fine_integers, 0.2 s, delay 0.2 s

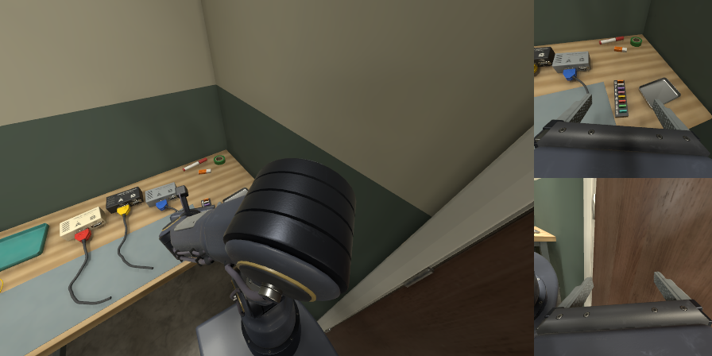R 230 -287 63, 72 69 -7, 69 -68 26, 110. L -14 494 124, 20 77 -60, 97 -26 0, 110. Camera 9 72 610, 34 64 -69, 88 -47 0
22958,-28675,6345,-18051,-10243,-18742,11000,-1386,49405,12437,-19096,-14649,-9521,11000

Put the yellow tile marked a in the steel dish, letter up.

22956,-28657,6353,-18055,-10250,-18740,11000,-1210,49822,12156,-19013,-14714,-9491,10300
